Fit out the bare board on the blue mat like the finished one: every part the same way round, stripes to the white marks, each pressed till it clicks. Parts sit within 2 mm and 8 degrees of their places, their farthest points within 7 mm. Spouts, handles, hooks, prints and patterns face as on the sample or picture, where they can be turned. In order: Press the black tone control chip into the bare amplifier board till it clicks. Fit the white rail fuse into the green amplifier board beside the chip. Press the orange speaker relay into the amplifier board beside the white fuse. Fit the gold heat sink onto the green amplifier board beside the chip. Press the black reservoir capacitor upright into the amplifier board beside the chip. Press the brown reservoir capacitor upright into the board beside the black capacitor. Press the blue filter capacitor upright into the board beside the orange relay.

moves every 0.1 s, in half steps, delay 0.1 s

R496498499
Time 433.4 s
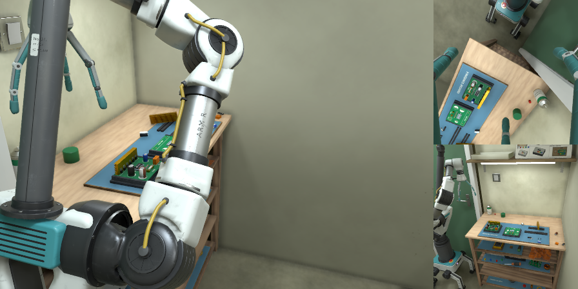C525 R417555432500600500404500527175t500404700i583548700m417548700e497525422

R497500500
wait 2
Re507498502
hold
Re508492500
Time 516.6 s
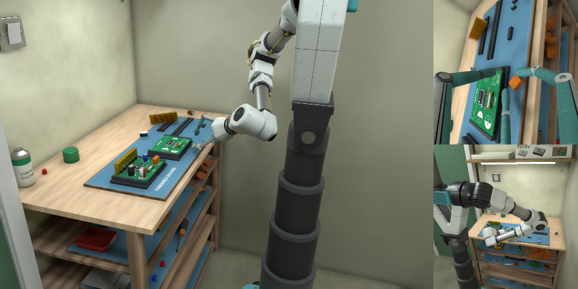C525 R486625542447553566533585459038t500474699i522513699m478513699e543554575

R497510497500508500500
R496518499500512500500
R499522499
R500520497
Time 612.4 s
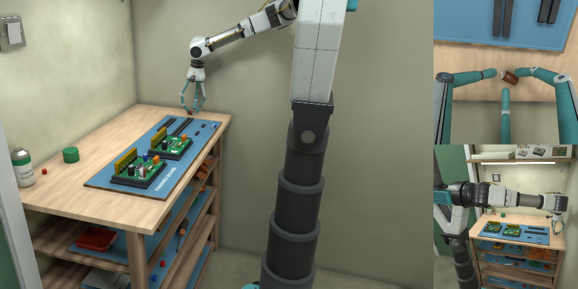C525 R475629634491599507424488563036t500476699i521512699m479512700e559518594

R501518499
R500516497
R500512497
hold
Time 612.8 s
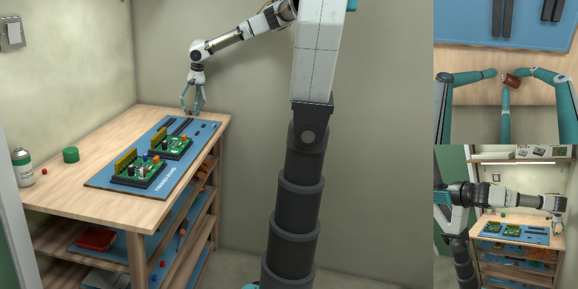C525 R475633634491599507424488564036t500476699i521512699m479512700e558520593

hold
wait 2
Rt500505500i495497500m505497500
Rt500510500i491494500m510494500
Rt500502500i496498499m505497499
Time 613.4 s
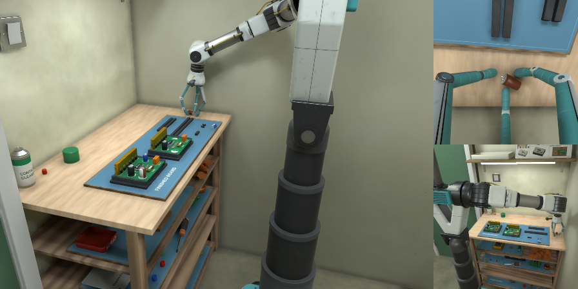C525 R475633634491599507424488564034t500477699i520512699m480512700e558520593

Rt500507498i490495497m510494497
Rt500509497i486493495m513493495
hold
Rt500505498m513496495
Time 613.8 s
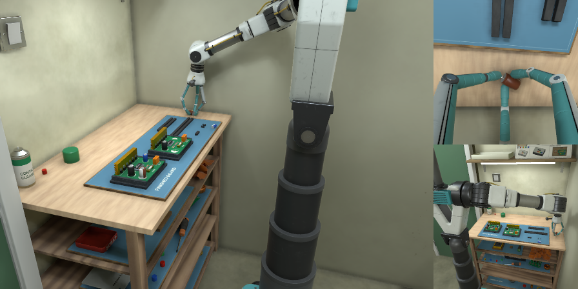C525 R475633634491599507424488564018t500487698i515507699m486506699e558520593

Rm512497496
R503492497
R503486497i486494495m511498496
R503478497
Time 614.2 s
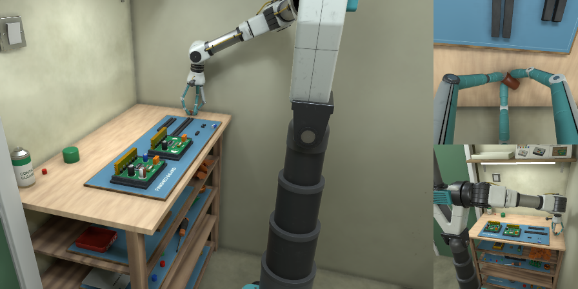C525 R475633634491599507424488564015t500488697i515507699m487504698e558520593

R503472497
R503474497
hold
hold
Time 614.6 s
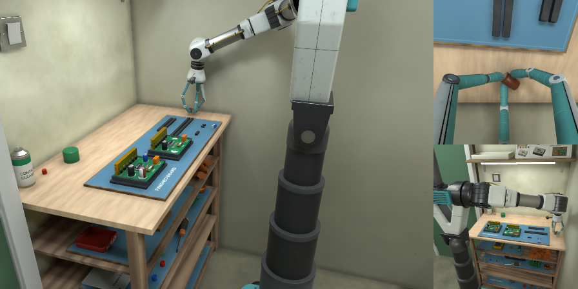C525 R476630634491599508424488564015t500488697i515507699m487504698e559519593

hold
hold
R488472476503480497500
R472454451503458494500
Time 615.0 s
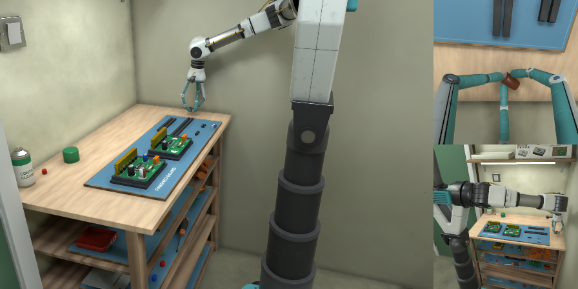C525 R476629634491599507424488564015t500488697i515507699m487504698e560518593

R457458430504434493500
R450478417503422492500
R446494410503416492500
R443498407502414490500e451510492
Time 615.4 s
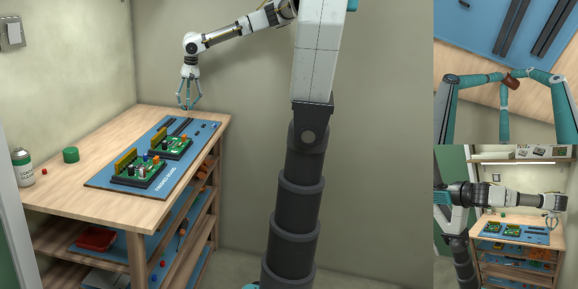C525 R468624623492599506405491531015t500488697i515507699m487504698e558517594

R443500407502414490500e446506491
R445498409503414492500m511499497e445510489
R445498409502414493500e446512488
R445496409502414493500
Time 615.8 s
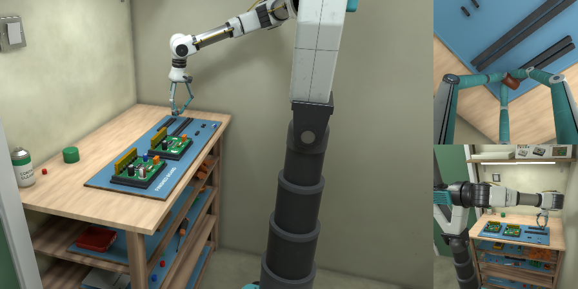C525 R458624605495600504404496473016t500489697i515507699m487504698e548519592

R445496409500414494500
R445496409500414494500
R446500407500414494500
R446502407500414494500
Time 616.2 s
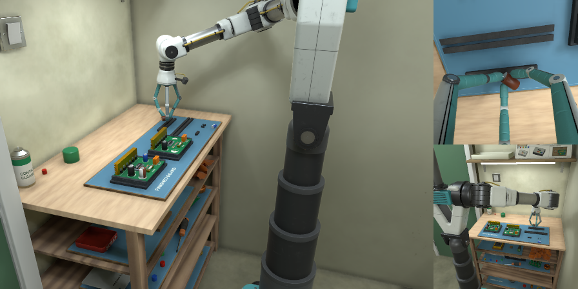C525 R448624590497600502429500429016t500489697i515507699m487504698e538521588

R445508409499414496500
R445512411499414496500e430512468
R452514421497424497500
R460514433497436497500
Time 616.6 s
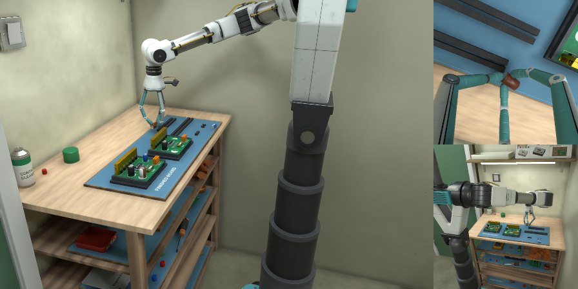C525 R440626576499600501467501406016t500489697i515507699m487504698e529524585

R474518450499454499500i485494495m512499497
R484520466500470500500
R493520482500484500500
R497516491t500502500
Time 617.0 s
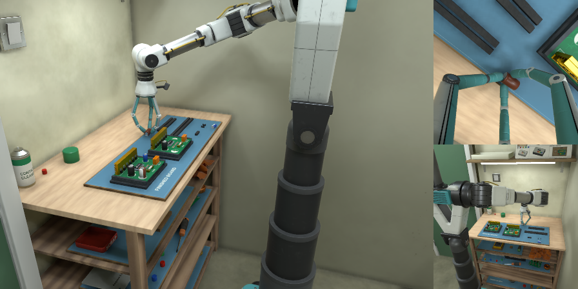C525 R435629568500600500493500400016t500489697i515507699m487504698e522525580

hold
Ri485494494
Rt500503499m511500497
hold
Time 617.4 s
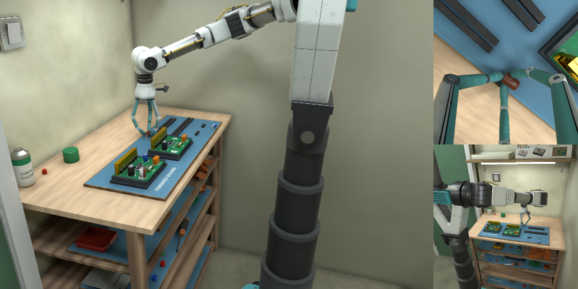C525 R435631568500600500495500400016t500488697i515507699m487504698e521527579

hold
Rt500502500i492497498m506500499
Rt500499500i500500501m500499500
R501496496i501500500m499501500
R501494496t500498500i501501500m499501500
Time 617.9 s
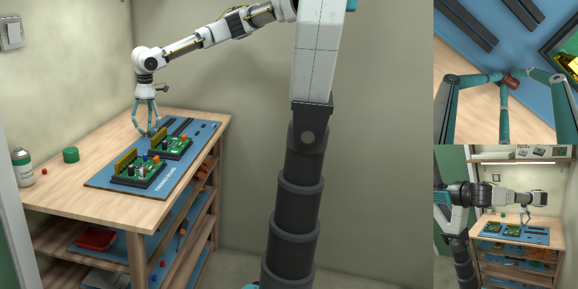C525 R435631568500600500495500400017t500487698i516507699m486504698e521527579

Rt500498500i501501499m498502500
Rt500497500i502502500m498502500
R501496499t500490501i506505500m492506500
Rt500490502m493507501
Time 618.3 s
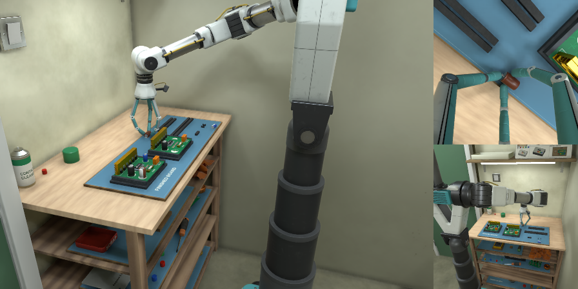C525 R435631567500600500495500400023t500484698i519509699m484506698e521526579

Rt500492502m494506501
Rt500496501
R501496496507500499500t500501500i499501500m501501500
R502496490521504496500t500506498i493497498m508497498
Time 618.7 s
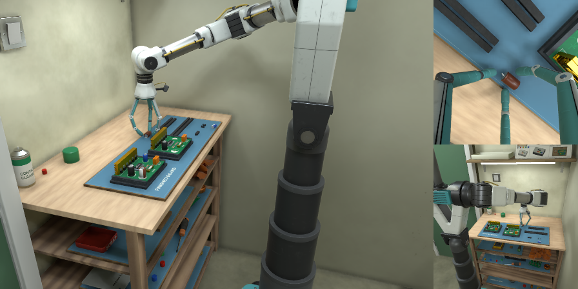C525 R435631568500600500495500400040t500474700i523513699m477512699e521526579

R500496483534506495500t500502500i499500500m502500500
R499494482541506494500t500502500i498499500m502499500
R499494482543506492500t500507499i492495498m508495498
R497496483543508492500t500501500i499500500m501499500
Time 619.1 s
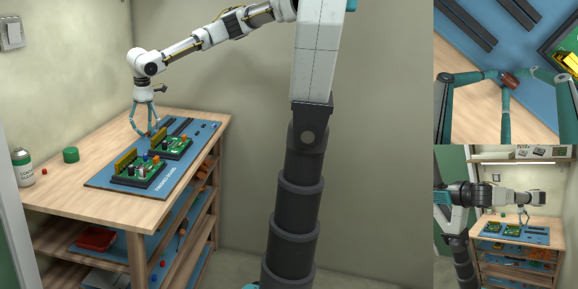C525 R435630567503598518492519402033t500478699i520512699m481511699e515527575

R497498483543508495500t500498501i501501501m498501501e444510457
R499500484543508495500i504503502m495503502
R499500484543506495500i502501501
R500500483543506492500
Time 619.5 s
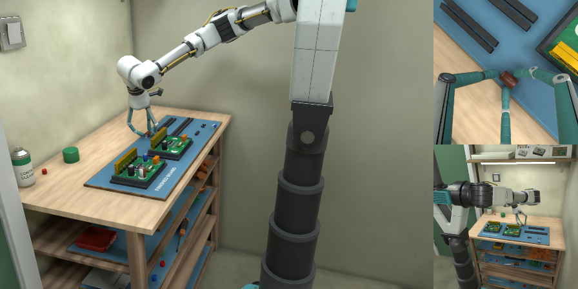C525 R435630566508592539489540409031t500478700i519511699m481511699e508529570

R499502482543508492500
R499504482543508492500
R497506483543508495500
R497506483543506495500
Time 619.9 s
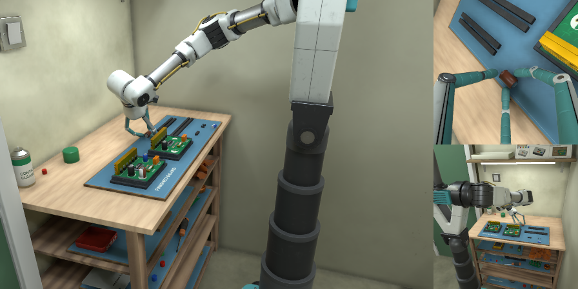C525 R435630565513579560488561422033t500478700i520512699m480511700e499533559

R499508484543506495500
R499510484543506492500m500501500
R500508486535506493500
hold
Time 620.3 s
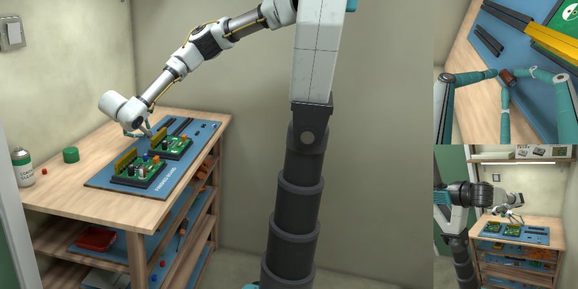C525 R434630564518561577487579440032t500478700i520511699m481510699e492540544

Rm500503501
Ri500502501
Rm500504501
Rm500504500
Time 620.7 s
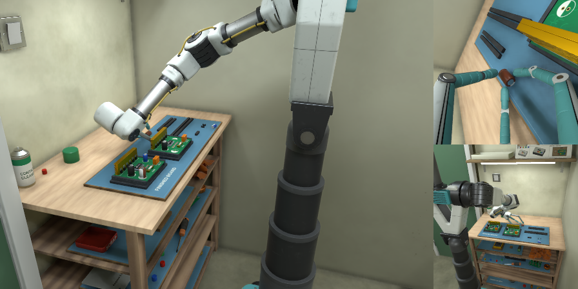C525 R435630563521553582487585448032t500478700i519510700m480510700e490543537

Rt500503500i497500500m504501500
Rt500506500i495498500m506499500
R503502500m505499500
R504504501t500506500i495498500m505498500
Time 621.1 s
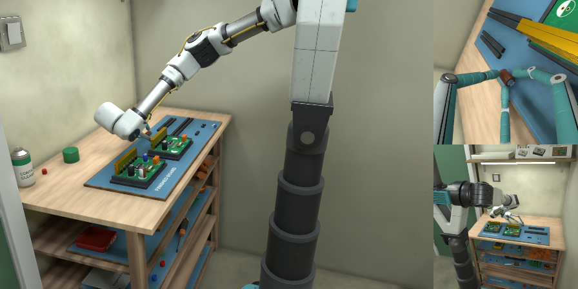C525 R435631563521553582488585448023t500483700i516508700m484508700e490543537

Rt500501500i498500500m502500500
R504502501t500505498i493497498m508498498
Rt500510496i486494495m515494495
Rt500516494i479490491m522490491
hold
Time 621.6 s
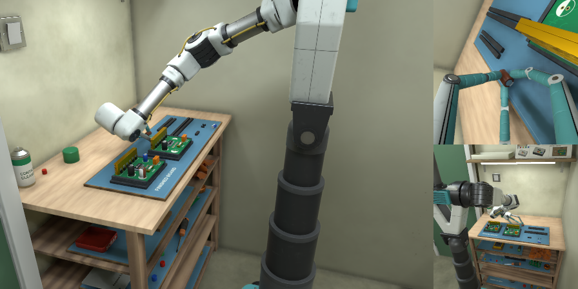C525 R435631563521553582488585448018t500486699i514506699m485506699e490543537

hold
R501492499
R501484499t500513496
R503474500
R501466499t500510497i479491492m522491492
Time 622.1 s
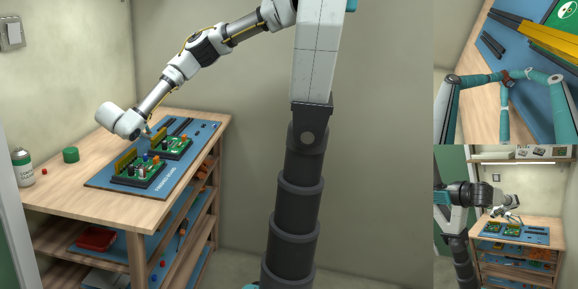C525 R435630564521553582488585448012t500492697i513504698m486505699e490543538

R503462497t500505498i482494493m519494493
R501464499t500490504i504506503m496506503e496478515
R500472497m496506503
Rt500491504
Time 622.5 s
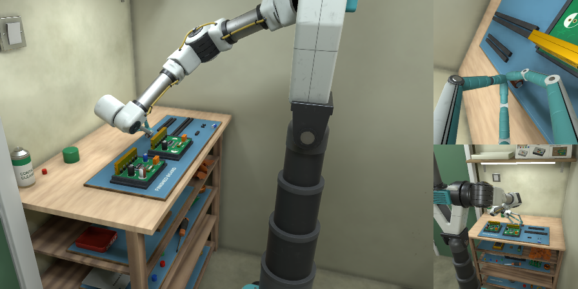C525 R435624564520554582488584448004t500493697i508503697m491503698e491540541

hold
hold
R503498497496500501500t500498500i502501500m498501500
R504502499494502503500t500493500i506503500m494504500
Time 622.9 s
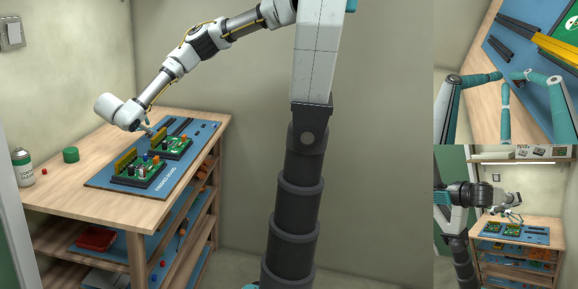C525 R435624563521554582488584448014t500487699i511507699m489506699e490538542

R506502500490502504500t500490500i508505500m492505500
R506504500490504504500
R504504501490504504500
R504504501490502504500
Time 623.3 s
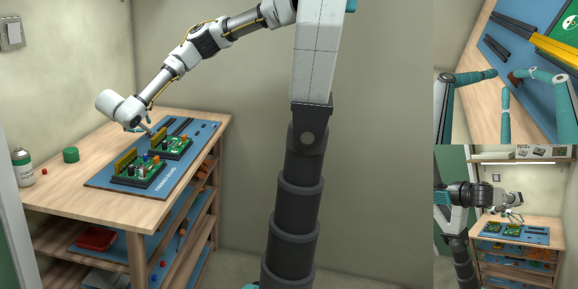C525 R436625564521558579485581444032t500477699i519511699m481511699e491538545

hold
hold
hold
hold
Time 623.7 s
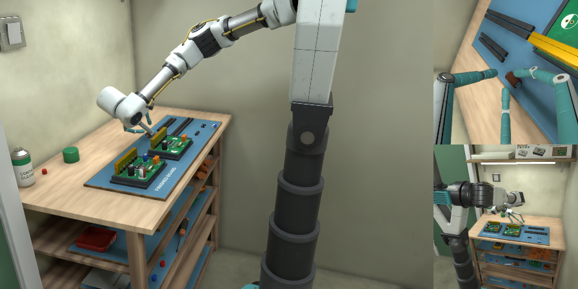C525 R436626564520562576484579441033t500477699i519512699m481511699e492537547

R501506496
R501514496
R503520494
R501520496
R503518497
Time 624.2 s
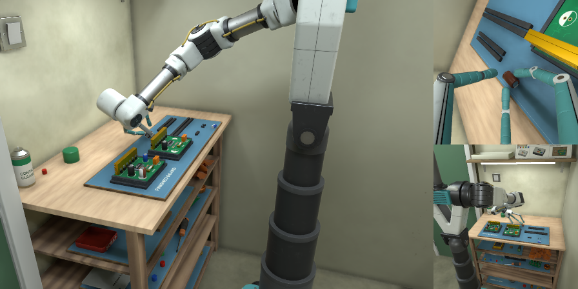C525 R436628563520562576484579441033t500477699i519512699m481511699e492539545

R501514499
hold
hold
Ri500502501
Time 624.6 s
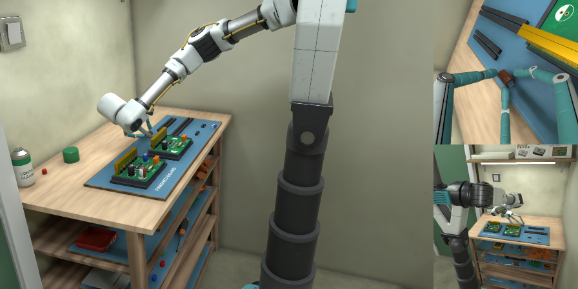C525 R436631563520561576484579441032t500477699i520510699m481510699e492540544

Rm499502501
Rm499503501
Ri500503501
Rt500506500i489495496m511495496
hold
Rt500506500
Rt500503500i493499498m507499498
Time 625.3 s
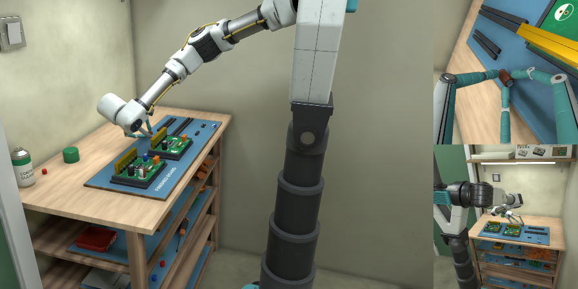C525 R436631563520562576484579441021t500482699i515507697m485507697e492540544

Rt500505500i493499499m507499499
Rt500507500
Rt500508499
Rt500508498
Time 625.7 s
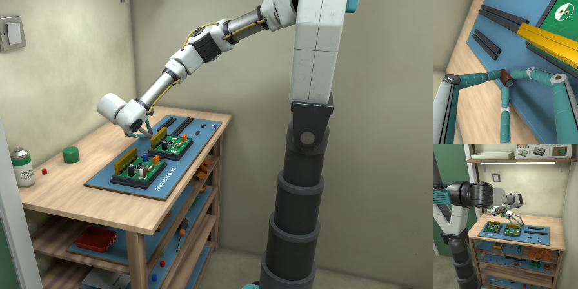C525 R436631563520561576484579441020t500484700i515508698m485508698e492540544

Rt500506498m507497498
hold
hold
R503492497
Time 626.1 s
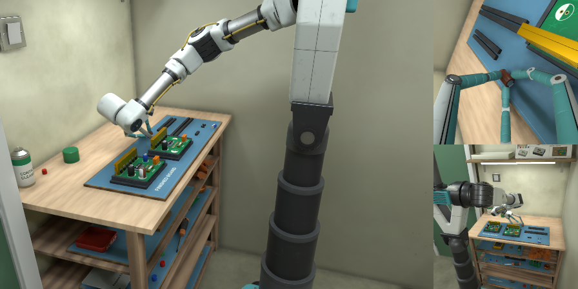C525 R436631563520561576484579441020t500486700i515509698m485508698e492540544

R503482497
R501472499
R501466499t500497500
R501462499t500494500
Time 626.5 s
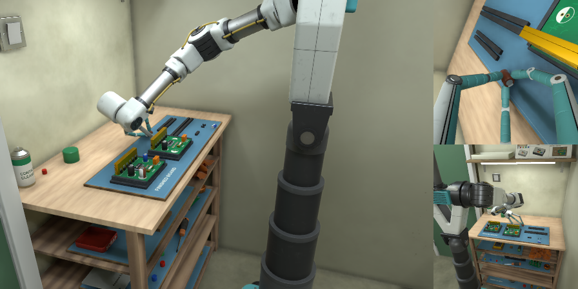C525 R436629563520562576484579441018t500488699i515508698m485508698e492539546

R503464497m507498498
R501474499
R501484499t500501500i493499498
Rt500502500
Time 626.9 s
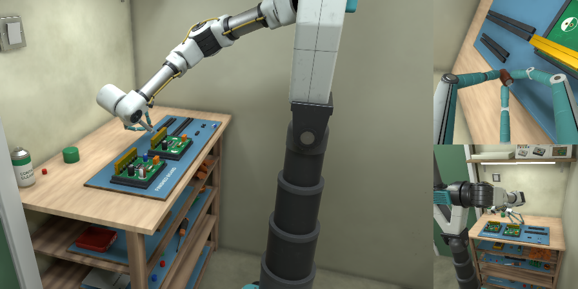C525 R436623563520562576484579441021t500482699i515507698m485507698e493536548

hold
hold
hold
R513486504480496494500
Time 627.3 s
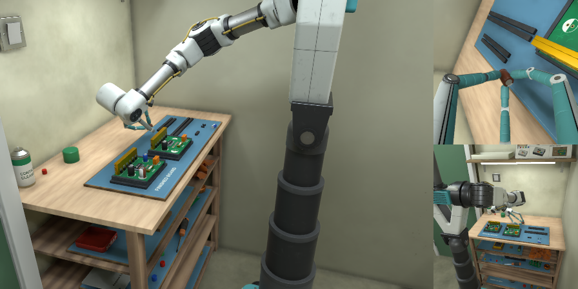C525 R436623563520562576484579441020t500484699i515507698m485507698e493536548

R525476512461492491500e540454578
R538468522439488489500
R546472525431484489500
R546478525427482490500
